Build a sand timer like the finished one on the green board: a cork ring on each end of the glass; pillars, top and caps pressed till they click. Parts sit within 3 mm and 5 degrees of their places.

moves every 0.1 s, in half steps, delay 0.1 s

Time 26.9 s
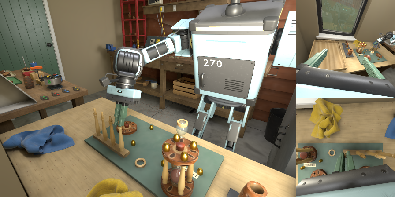C524 R478577363483593468411499545006e485538457 L661522333418532453450496586110e731547416

hold
R500484500
R500468502
R506466511
R519476523
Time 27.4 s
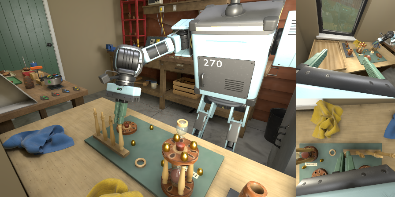C524 R478572364483593468411499545006e484536458 L661522333418532453450496586110e731547416

R539484543500498500500
R558488560500496500500
R574490565502494500500
R585494561502494498500
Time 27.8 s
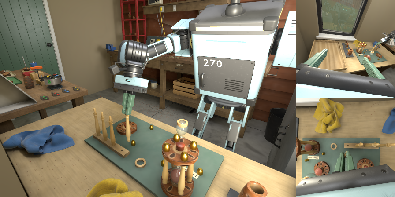C524 R487569374483593467410499543006e481538466 L660522333418532453450496586110e731548416

R595498551502494498500
R601500540502492500500
R606500523500492500500
R609502508500492500500e520508457
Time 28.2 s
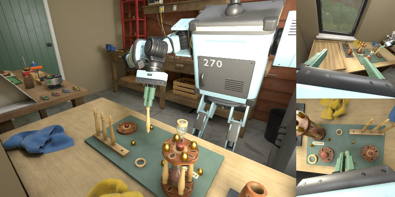C524 R508568384485593467408499538006e482541466 L660522333418532453450496586110e731547416

R608502490502492500500
R603502472502492500500
R594506458500494498500
R583506445500494498500e541480425
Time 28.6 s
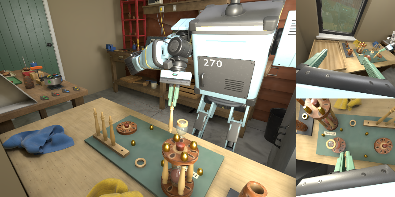C524 R531568381487593466406499533006e490542451 L661522333418532453450496586110e731547416

R564506441e536472434
R544506443498496500500e537484448
R518508458
R497508474
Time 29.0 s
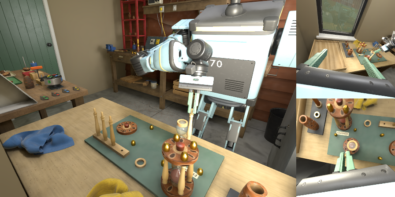C524 R544570369488593466405499530006e497538440 L661522333418532453450496586110e731547416

R492506489
hold
hold
hold
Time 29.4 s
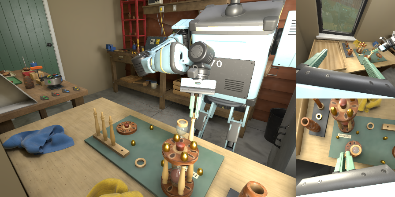C524 R543571367489593465405499530006e497539440 L660522333418532453450496586110e731547416

R500510500
R500520500
R500524500
R500520498
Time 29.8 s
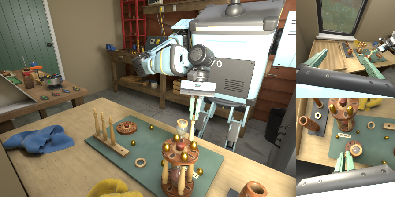C524 R543574367489593465405499530006e497540441 L660522333418532453450496586110e731547416

R500514500
R500504500
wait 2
R500512500
R500520500
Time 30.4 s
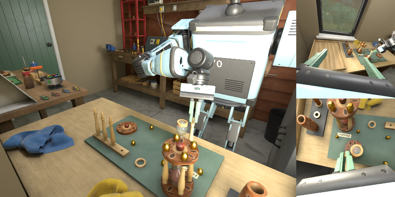C524 R543576367489593465405499530006e497541441 L661522333418532453450496586110e731547416

R500528500
R500536500
hold
R498534502
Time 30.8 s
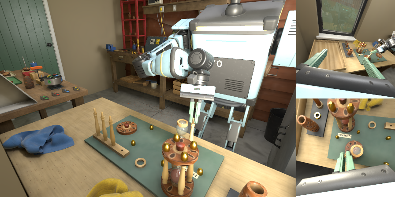C524 R543576366488592463405499530006e497541441 L661522334418532453450496586110e731547416

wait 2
R498520500
R498508500
R500504502506500499500
R500502502504500499510
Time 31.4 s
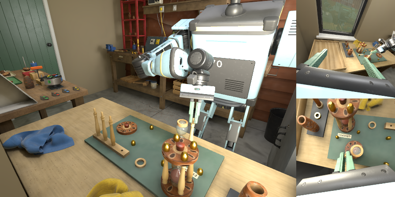C524 R543576366488593464405500530006e497541441 L661522333418533453450496586110e731548416

R500502502504500499509
hold
hold
hold
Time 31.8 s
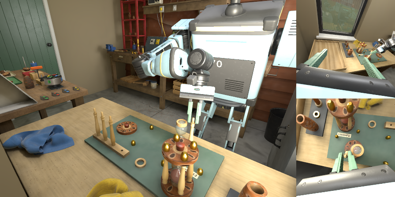C524 R543576367489593466405499530015e497541441 L661522333418532453450496586110e731547416

hold
hold
hold
hold
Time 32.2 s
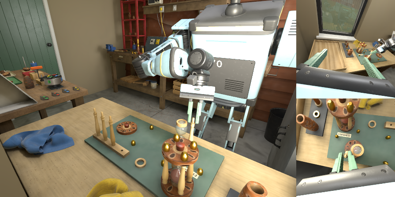C524 R543576367489593466405499530015e497541441 L661522333418532453450496586110e731547416

hold
hold
hold
hold
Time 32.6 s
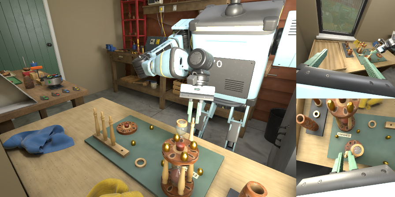C524 R543576367489593466405499530015e498541441 L661522333418532453450496586110e731547416

hold
hold
hold
hold
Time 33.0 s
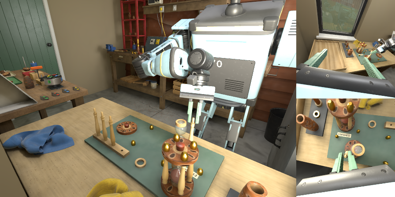C524 R543576367489593466405499530015e498541441 L661522333418532453450496586110e731547416

hold
hold
hold
hold
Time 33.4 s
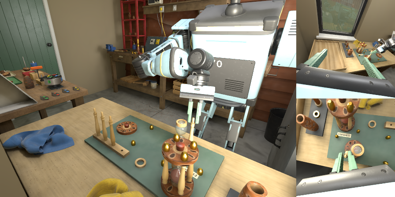C524 R543576367489593466405499530015e498541441 L661522333418532453450496586110e731547416

R500482500
R498464500
R492460500
R478468500500502500510
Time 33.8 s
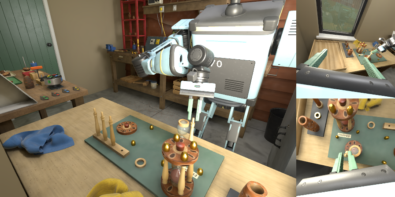C524 R542571367489593466405499530015e497538440 L661522333418532453450496586110e731547416

R446474504500504500500
R420476507500506500500
R402478509500508500500
R396484508500510500500
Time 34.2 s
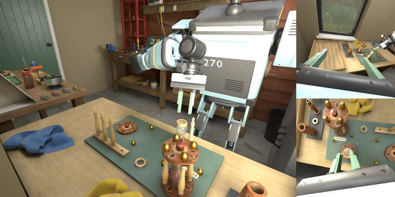C524 R529565367487593466406499533025e490535447 L660522333418532453450496586110e731547416

R392488508500512500500
R392492508500512500500
R392496508498514500500
R392500508498514500500
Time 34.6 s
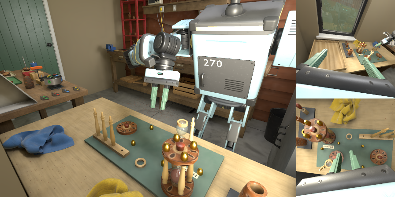C524 R505563369485593467409500541025e483533457 L661522333418532453450496586110e731547416

R392504508500512500500
R394508508500510502500
R400516507500510502500
R408522507500508500500
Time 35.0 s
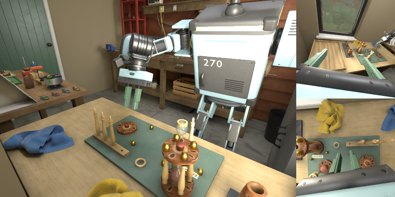C524 R482564371482593469413499549025e480532463 L661522333418532453450496586110e731547416

R430524505500506500500
R456520504
R480512502
hold
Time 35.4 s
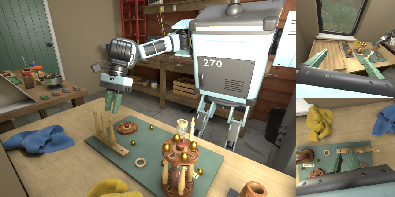C524 R468569372481593470415500552025e479532465 L660522333418532453450496586110e731547416

hold
hold
R499516496
R497532494
R497536494
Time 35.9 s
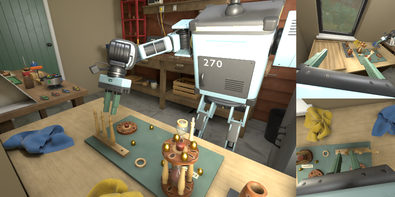C524 R468572372481593469415499552025e480534465 L661522333418532453450496586110e731547416

R499528496
R502518500
hold
hold
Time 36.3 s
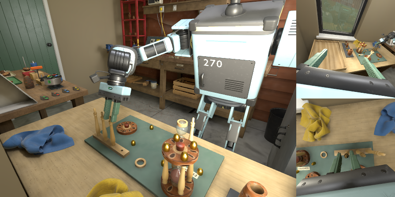C524 R468577371481593469415499552025e480536465 L660522333418532453450496586110e731547416

R500498500500500500475
hold
hold
hold
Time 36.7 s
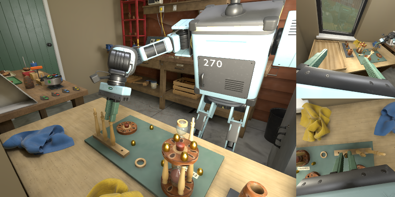C524 R468576371481593469415499552007e480535465 L660522333418532453450496586110e731547416

hold
hold
R500484500
R500470500
R507468495
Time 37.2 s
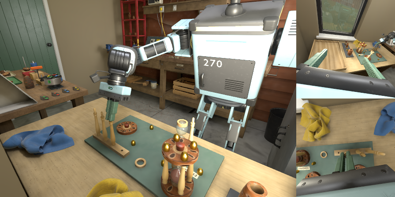C524 R468574371480593469415499552006e480534464 L660522333418532453450496586110e731547416

R518474486500498500500
R540478474500496500500
R560484464500492500500
R580492462500488500500
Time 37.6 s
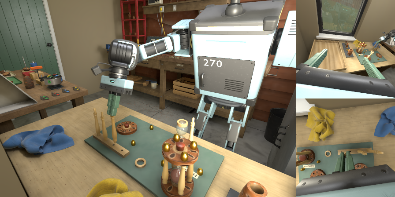C524 R474569367481593469414500550006e482532459 L660522333418532453450496586110e731547416

R589496465500486500500
R594498472500484500500
R597500477500484500500
R597502486500484500500
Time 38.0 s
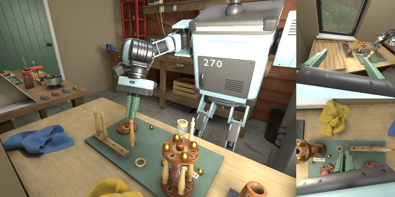C524 R494568360485593467409499540006e487533451 L660522333418532453450496586110e731547416

R598504491500484500500
R599506495500484498500
R597508498500486498500
R593508498502488500500
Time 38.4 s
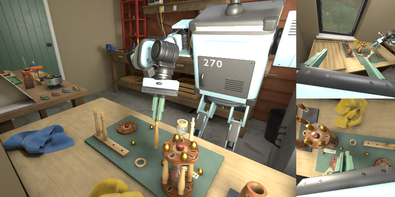C524 R515569358489593465404500529006e491536446 L661522333418532453450496586110e731547416

R585508496502490500500
R564508494500492500500
R540508496
R518504499
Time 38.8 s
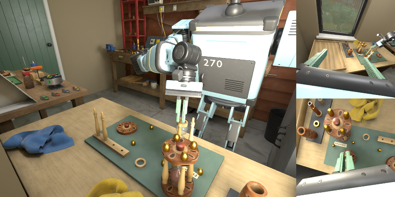C524 R532570358491593465403499523006e496537440 L661522333418532453450496586110e731547416

hold
hold
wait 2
R500510500
R500520500
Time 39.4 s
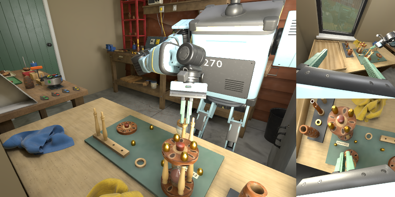C524 R533571357491593465403499523006e497538440 L661522333418532453450496586110e731547416

R500524500
R500522500
R500514500
hold
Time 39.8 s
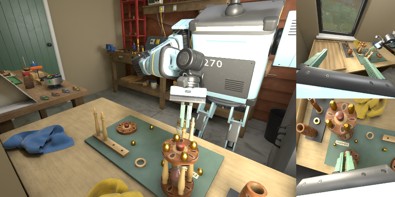C524 R533576358491593465403499523006e497540441 L661522333418532453450496586110e731547416

hold
R498510500
R498520500
R498528500
R500534500
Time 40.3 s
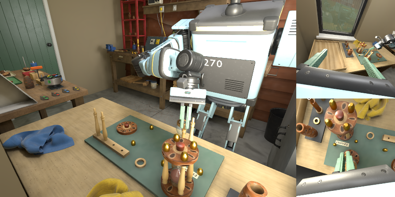C524 R533576357491593464403500523006e497540441 L661522333418532453450496586110e731547416

hold
R498534502
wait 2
R500520502
R500508502
